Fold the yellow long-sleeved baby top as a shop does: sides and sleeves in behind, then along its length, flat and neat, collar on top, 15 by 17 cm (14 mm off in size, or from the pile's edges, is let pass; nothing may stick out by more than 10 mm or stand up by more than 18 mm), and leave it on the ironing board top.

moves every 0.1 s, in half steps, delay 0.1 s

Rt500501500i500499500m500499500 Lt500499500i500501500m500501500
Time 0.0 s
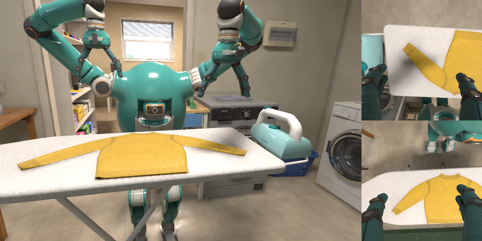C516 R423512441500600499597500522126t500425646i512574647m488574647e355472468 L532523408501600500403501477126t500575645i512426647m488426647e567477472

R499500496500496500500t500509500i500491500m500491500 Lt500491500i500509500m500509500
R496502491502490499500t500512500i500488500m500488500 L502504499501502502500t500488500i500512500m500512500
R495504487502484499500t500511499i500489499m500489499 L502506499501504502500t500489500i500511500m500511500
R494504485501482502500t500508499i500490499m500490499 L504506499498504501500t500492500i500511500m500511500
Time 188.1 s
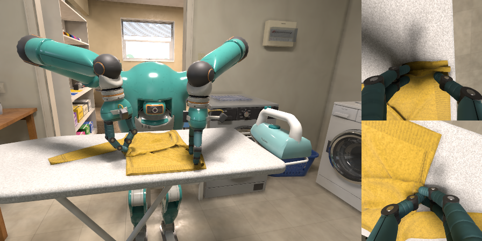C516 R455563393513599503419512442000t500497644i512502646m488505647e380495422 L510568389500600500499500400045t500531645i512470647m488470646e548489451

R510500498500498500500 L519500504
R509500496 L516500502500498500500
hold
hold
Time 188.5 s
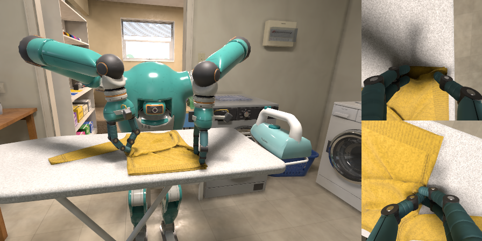C516 R457563392514599503420513441000t500497644i512502646m488505647e382495421 L515568390500600500502500400044t500531645i512470647m488470646e550488452

L500500500
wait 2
L500492500
L500484500
L500474500
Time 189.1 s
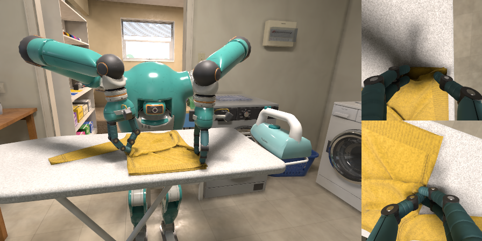C516 R457563392514599503420513441000t500497644i512502646m488505647e382495421 L515567390500600500502500400044t500531645i512470647m488470646e550488453

L500472500500502500500
L501476497498514501500
L502482495499528503500
L502486495500536504500
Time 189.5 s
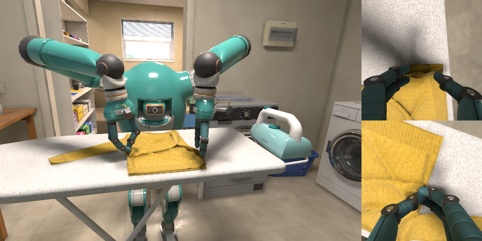C516 R457563392514599502420513441000t500497644i512502646m488505647e382495421 L515561390500600499495499400044t500531645i512470647m488470646e551486454

L502486495498538505500
L504484494497538503500
L504484494497536503500
L503488492498536505500
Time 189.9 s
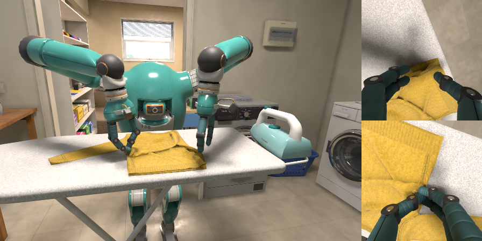C516 R457563392514599502420513441000t500497644i512502646m488505647e382495421 L515558388496600499467498405044t500531645i512470647m488470646e553488454

L503490492498538505500e504504500
L503492492497538503500
L503492492495536504500
L505498492495536504500
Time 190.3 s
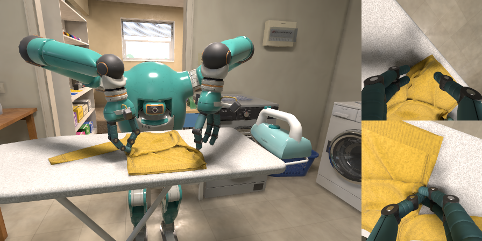C516 R457563392514599502420513441000t500497644i512502646m488505647e382495421 L516556387493600499443495418044t500531645i512470647m488470646e554489454

L505500492495536504500
L503502492495536504500
L503502492495536504500
L504506494494536502500
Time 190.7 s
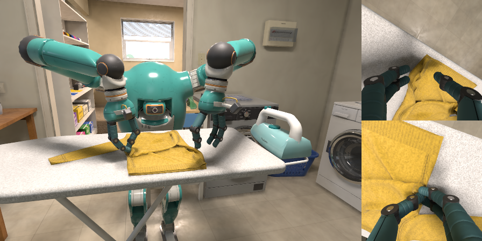C516 R457563392514599503420513441000t500497644i512502646m488505647e382495421 L517556385489599498423490437044t500531645i512470647m488470646e556491454

L504508494493536503500
L504508494493538505500
L504508494493538505500
L502508495493536503500
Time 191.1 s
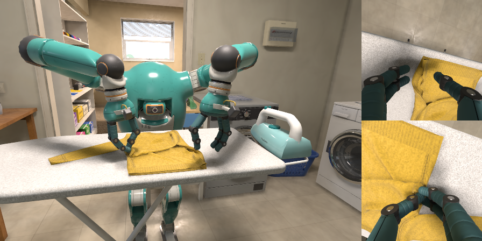C516 R457563392514599502420513441000t500497644i512502646m488505647e382495421 L518557384486599497411486457044t500531645i512470647m488470646e558495453

L502508495494532502500e502506499
L501504497496520501500
L499500498498508501500
hold
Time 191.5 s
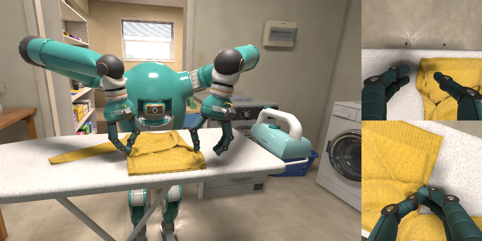C516 R457563392514599503420513441000t500497644i512502646m488505647e382495421 L518559383483599497404483479044t500531645i512470647m488470646e558496453

hold
R509500490503502497500 L489502511500500504500
R518500480509504495500 L477502524498500507500
R524500474510504494500 L471502530498498507500
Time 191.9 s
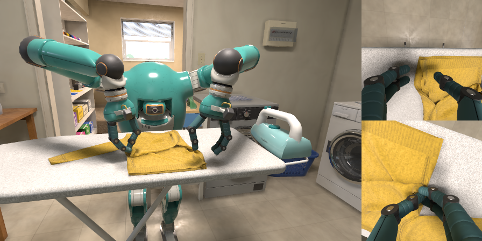C516 R459563391515599504420515442000t500497644i512502646m488505647e382495421 L516559384481598496404481480044t500531645i512470647m488470646e559496453

R525500471510506494500 L468502529499500509500
R526502473510506494500 L470506529497500510500
R523502476510504494500 L475510525499500509500
R515502483507504495500 L483512517500500506500
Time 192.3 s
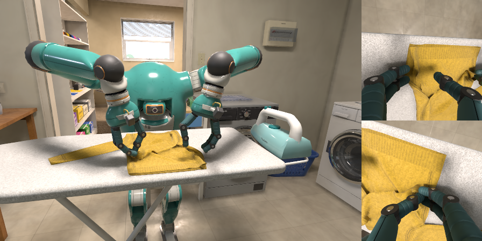C516 R464563385520597512418523447000t500497644i512502646m488505647e388499418 L510560391476597494405475480044t500531645i512470647m488470646e563496456

R509502490 L489514511
R503510497 L496518506
R500518500 L498522501
R500518500 L500522500
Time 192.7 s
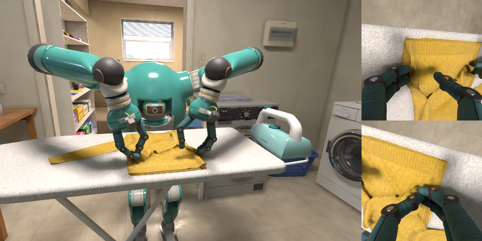C516 R466565384522597513418525448000t500497644i512502646m488505647e391501416 L508563393474596495406473480044t500531645i512470647m488470646e565497457

R499514498 L500518500
R500510500 L500512500
R500508500502500499500 L500508500
hold
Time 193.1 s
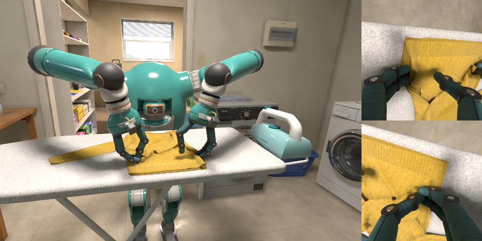C516 R466567383522597513418525448000t500497644i512502646m488505647e391502416 L508567393473596495406473480044t500531645i512470647m488470646e565498457

R500506500500500500500
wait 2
R500504500 L500504500
R498502501 Li500499500
R496502500 L500504500
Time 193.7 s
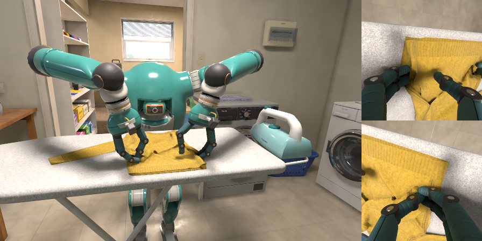C516 R466567383522597513418526449000t500497644i512502646m488505647e391502416 L508567393474596495406473480044t500531645i512470647m488470646e565499456

R493504498
R490504497e496496501
R490502497e496496501 Lm500499501
R491500499e493496503
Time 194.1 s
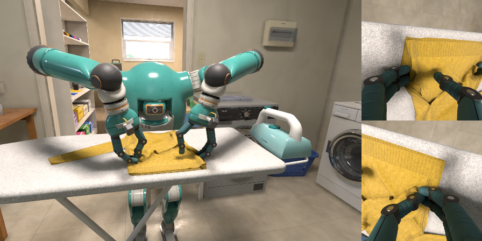C516 R464567383522597513418526449000t500497644i512502646m488505647e390502416 L508567393474596495406473480044t500531645i512470646m488470646e565499456

R491500499 Li500498500
R490500497
R490502497
hold
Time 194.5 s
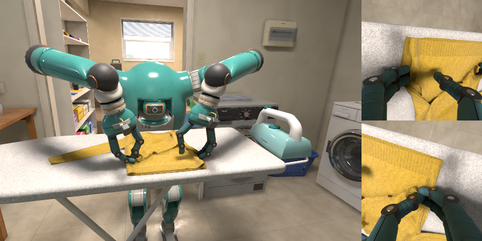C516 R462567383522597513418526449000t500497644i512502646m488505647e389502417 L508567393474596495406473480044t500531645i512470646m488470647e565498456

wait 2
Li500498501
R499500498 Lm500498500
R495502498
R493502498
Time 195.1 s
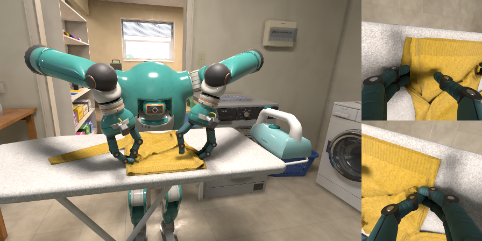C516 R462567383522597513418526449000t500497644i512502646m488505647e388502417 L508567393474596495406473480045t500531645i512470647m488470647e565498456

R490502497
R490502497
R490502495
R490502495
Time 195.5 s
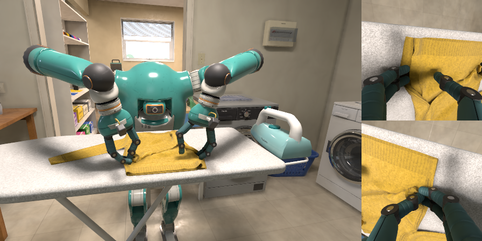C516 R460568382522597513418526449000t500497644i512502646m488505647e387502417 L508567393474596495406473480045t500531645i512470647m488469646e565498456

R490502495
R490502497
R492502497 Lm500499501
R492502497
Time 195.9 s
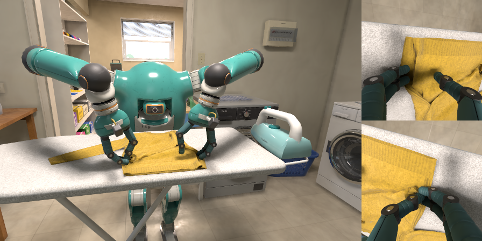C516 R458568382522597513418526449000t500497644i512502646m488505647e386502417 L508567393474596495406473480045t500531645i512470647m488469646e565498456

hold
hold
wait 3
R495502498
R491502499
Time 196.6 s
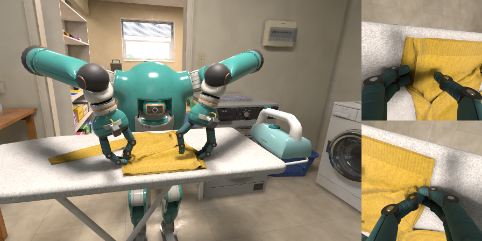C516 R457568381522597513418526449000t500497644i512502646m488505647e385502417 L508567393474596495406473480045t500531645i512470647m488470647e565498456

R490502497 Lm500498500
R490502497
R490502497
R491502499
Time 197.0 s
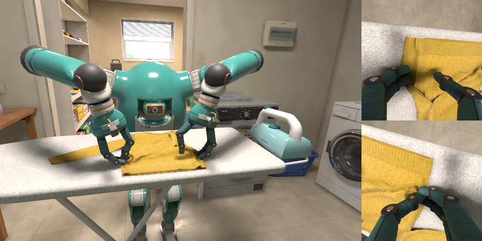C516 R456568381522597513418526449000t500497644i512502646m488505647e384502418 L508567393474596495406473480045t500531645i512470647m488470647e565498456

R491502499
R490502497
Li500498500
hold
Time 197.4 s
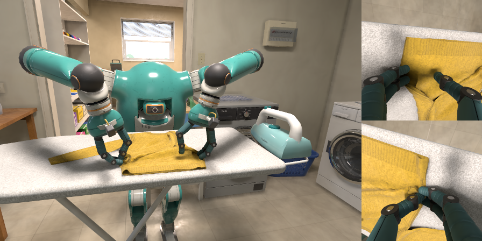C516 R454568381522597513418526449000t500497644i512502646m488505647e382502418 L508567393474596494406473480045t500531645i512470647m488469647e565498456

hold
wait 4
R500492500 L502498499
R501486502 L502490499
R499484509496500500500 L506482493
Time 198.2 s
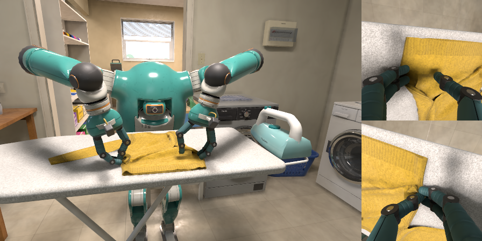C516 R453567381522597513418526449000t500497644i512502646m488505647e382502418 L508567393474596495406473480045t500531645i512469647m488469647e565498456

R496486519489498500500 L510478487499502498500i500501500m500501500
R495486526487496501500 L512478482m500501500
R494488530487498501500 L513478478500502496500
R494492528490498502500 L517486476500504496500
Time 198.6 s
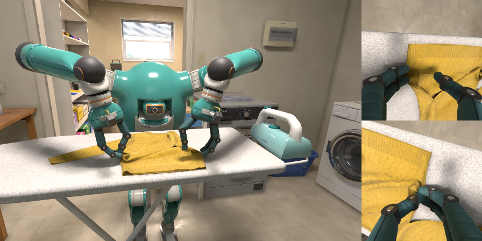C516 R453563385522597507419522446000t500497644i512502646m488505647e379499420 L510562390475597495405474481045t500531645i512469647m488469647e564497456

R491496527495496504500e485486512 L519492476500504496500
R492498524498496505500e493486509 L519498476500504496500e483500489
R493500520500498504500 L517500478500504496500
R493500516 L514500482
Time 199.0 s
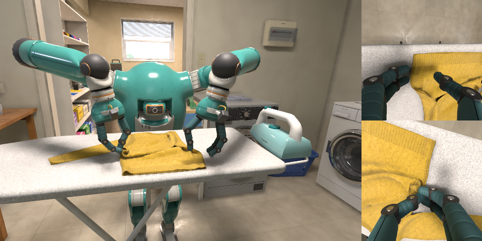C516 R451563390519598503420517443000t500497644i512502646m488505647e375496423 L514560385478597496404478484045t500531645i512469647m488469647e561498454

R494502513499498503500 L511504485501502497500
R497500508499500503500 L507500491
L503500497499500498500
hold
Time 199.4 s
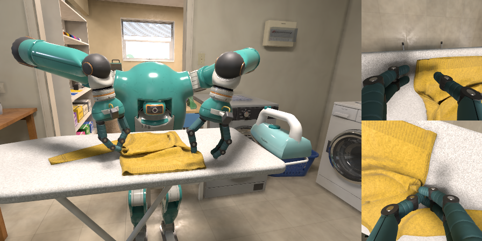C516 R450563392517598502419515443000t500497644i512502646m488505647e374496424 L516561382479598497403479485045t500531645i512469647m488469647e558499452

hold
L500506500502500493500t500492500i500508500m500509500
L498512501502500489500t500497500i500502500m500503500
L495518504503500486500t500488497i500509498m500509498
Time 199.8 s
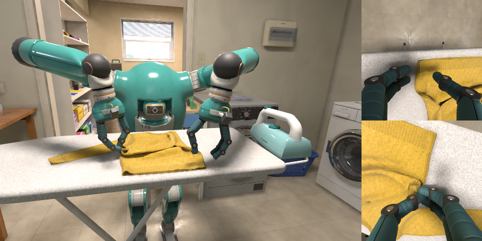C516 R450563392517598503419515443000t500497644i512502646m488505647e374496424 L516561382483598497403483485038t500528645i512473647m488473647e558498452

L495520504502500484500t500495500i500505500m500505500
L497520503501500487500
L499520503502500493500i500503501m500503501
L500520500501500497500t500491497i500507498m500507498
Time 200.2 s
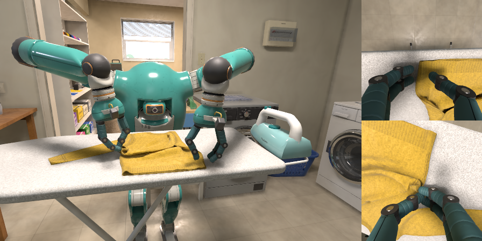C516 R450563392517598503419516443000t500497644i512502646m488505647e374496424 L516565383492600499402492485027t500522645i512478646m488478647e554498450

L500518500t500499500i500502500m500501500
L500514500
L500510500
Lt500502501
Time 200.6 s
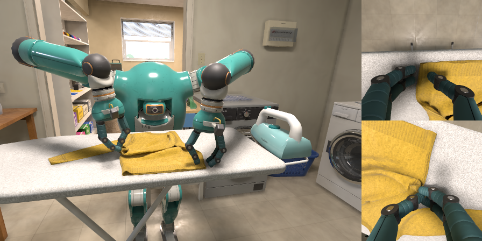C516 R450563392517598503419516443000t500497644i512502646m488505647e374496424 L516569383493600499401493485022t500520645i512481646m488481646e554500449

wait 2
L498504501t500495500i500504500m500504500
L496504500
L494504500500500500500t500495500i500504500m500504500
L493504498t500495500i500504500m500504500
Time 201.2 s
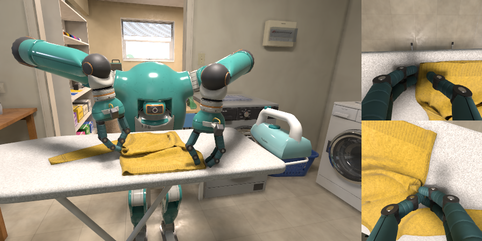C516 R450563392517598503419516443000t500497644i512502646m488505647e374496424 L516569383493600499401493485017t500518646i512483646m488483646e554500449

Lt500495500i500504501m500504501
L496504500t500495500i500504501m500504501
L496504500t500495500i500504500m500504500
L494504500t500495500i500505500m500505500
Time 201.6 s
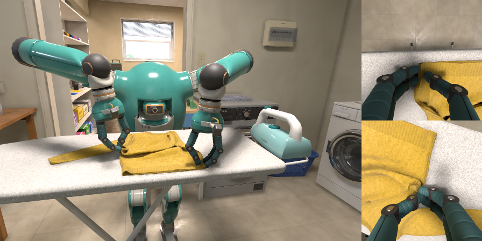C516 R450563392517598503419516443000t500497644i512502646m488505647e374496424 L515569383494600499401493484006t500511646i512488647m488488647e553500449

L496504500t500495500i500505500m500505500
L496504500t500495500i500505500m500505500
Lt500495500i500505500m500505500
L500504500t500494500i500506500m500506500
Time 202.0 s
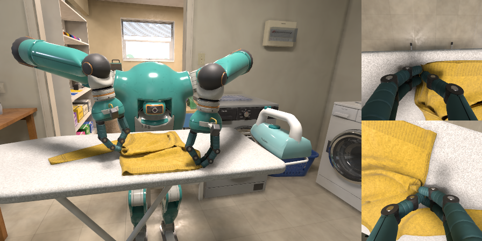C516 R450563392517598503419516443000t500497644i512502646m488505647e374496424 L513569382493600499401493485000t500507646i512493647m488492647e552500448

Lt500499499i500506499m500506499
Lt500493497i500506498m500506498
Lt500482491i500514493m500514493
Lt500472484i500521489m500521489
Lt500470481i500522487m500523487
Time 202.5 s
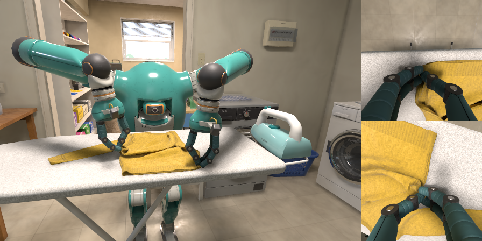C516 R450563392517598503419516443000t500497644i512502646m488505647e374496424 L513569382493600499401493484000t500506646i512496647m488494648e552500448

hold
hold
R500500500 L502500499
R498500501 L502496499501500497500
R497500503 L501492497t500474483
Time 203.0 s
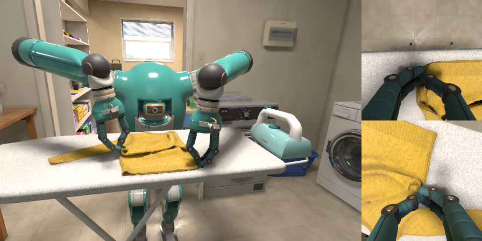C516 R450563392517598503419516443000t500497644i512502646m488505647e374496424 L513569382493600499401493484000t500503645i512497647m488495647e552500448

R497498503500502500500 L499488498500500496500
R497498503 L499484498
R495500504500502500500 L499482496500500496500
R495500504500502500500 L497484497500500496500
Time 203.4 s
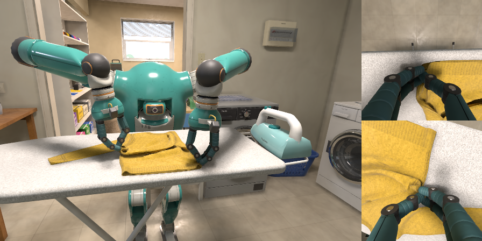C516 R449563393517598503419516444000t500497644i512502646m488505647e373495424 L513567382496600500401495484000t500503645i512497647m488496647e551499448

R495500504502504499500 L494482496500500496500
R495500504 L492482495500500496500
R495500504 L487482494500500496500
R495498504501502502500 L487484494500500494500
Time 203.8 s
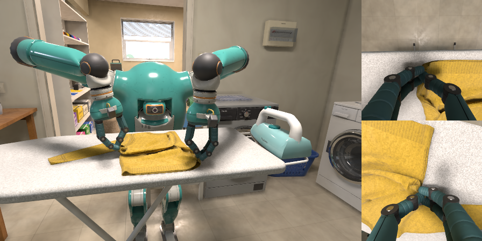C516 R448562394518598503418516446000t500497644i512502646m488505647e372495425 L512563381499600500401499484000t500503645i512497647m488496647e547497447

R497498503 L487486494500500494500
R497500503500502500500 L487488494500500496500
L487488494501500497500
R498500501 L492492497501500497500
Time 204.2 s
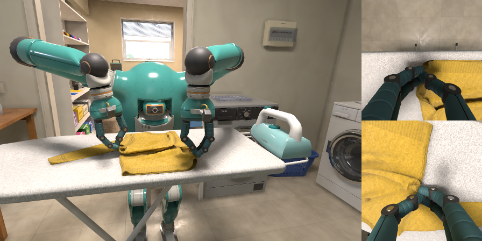C516 R447562395517598503417516447000t500497644i512502646m488505647e371495425 L510559380503600500401503484000t500503645i512497647m488496647e543496446

hold
hold
hold
hold
hold
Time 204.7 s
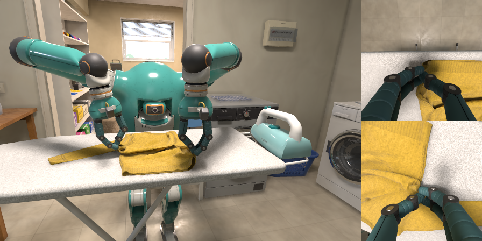C516 R447562395517598503417516447000t500497644i512502646m488505647e371495425 L509558379504600501401504484000t500503645i512497647m488496647e541496446

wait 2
R497500503500504500500 L501502497
R495500508500506500500 L502504493
R492500512502508499500 L499506492
R490500513503508501500 L499506492501500497500
R489500511501508502500 L498506490500500496500
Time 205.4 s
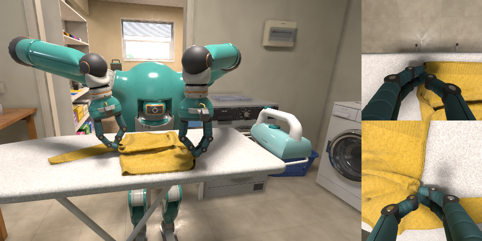C516 R446562396518598503415517450000t500497644i512502646m488505647e369495426 L509559378504600501401504484000t500503645i512497647m488496647e540497445

R489500511501508502500 L498506490500500494500
R491500510502508499500 L495508493500500494500
R493500509502508499500 L493508494502500493500
R492500507502506499500 L490510495503502490500
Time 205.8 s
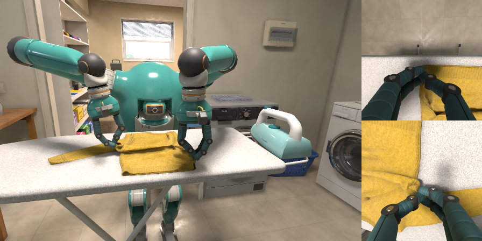C516 R444562399517598503412517456000t500497644i512503646m488505647e367495428 L509560376508600501402508484000t500503645i512497647m488496647e536498443

R493500505500506500500 L488510496502502489500
R493500505501504502500 L483510496501504487500
R495500504501504502500 L483508496502504484500
L483508496503504486500
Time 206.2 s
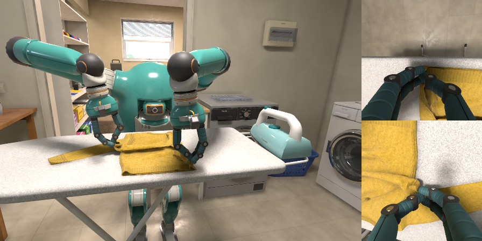C516 R443562400517598503410517459000t500497644i512503646m488505647e365495429 L506562375516599502402516486000t500503645i512497647m488496647e529500442

R498500501 L486508497502502489500
R498500501 L491504499502502493500
hold
hold
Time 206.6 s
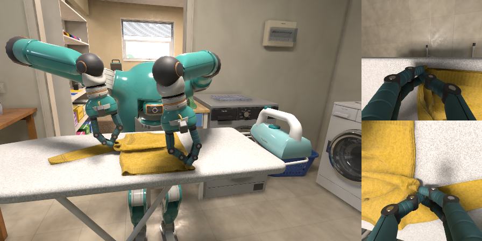C516 R442562400517599503410517461000t500497644i512503646m488505647e365495429 L503564375524597504404524488000t500503645i512497646m488496647e521503440

hold
hold
L496502500500500496500
L493504498501500491500
L489508500502502489500
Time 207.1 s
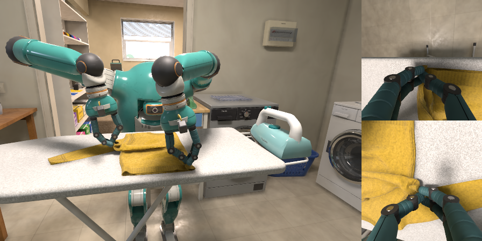C516 R442562400517599503410516461000t500497644i512503646m488505647e365495429 L503564375525597504404525489000t500503645i512497646m488496647e520503440

L489510500503502486500
L487510501502502484500
L487508501502500484500
L489506500503500486500
